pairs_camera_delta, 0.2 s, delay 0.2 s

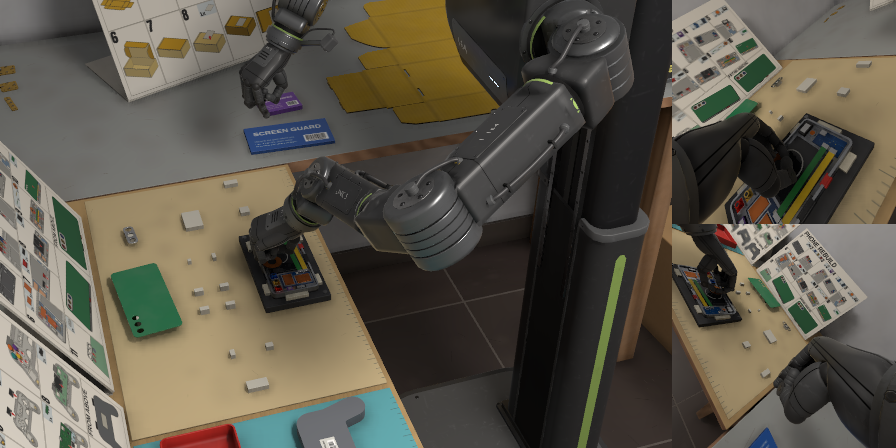R -121 -193 1814, 0 79 61, -77 39 -50, 0, tips 18 37 68, 15 40 104, 6 36 63, -9 34 55, -19 33 50. L -97 47 1667, 3 65 76, 100 2 -5, 0, tips 15 -32 91, 16 -42 91, 6 -37 62, -8 -34 56, -18 -33 50. Base. Camera 1084, 0 -79 -61

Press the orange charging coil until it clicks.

R: position x=+0 y=+0 z=+0 thumb thumb_x=+0 thumb_y=+0 thumb_z=+0 index index_x=+0 index_y=+0 index_z=+0 middle middle_x=+0 middle_y=-1 middle_z=+0 ring ring_x=+0 ring_y=+0 ring_z=+0 little little_x=+0 little_y=+0 little_z=+0 | L: position x=-3 y=-7 z=-28 rotation rx=-9.8 ry=-0.7 rz=+0.9 thumb thumb_x=+0 thumb_y=-2 thumb_z=+0 index index_x=+0 index_y=+2 index_z=-1 middle middle_x=+0 middle_y=+0 middle_z=-1 ring ring_x=+0 ring_y=+0 ring_z=-1 little little_x=+0 little_y=+0 little_z=-1 | base forward=+0 left=+0 turn_left=+0.0
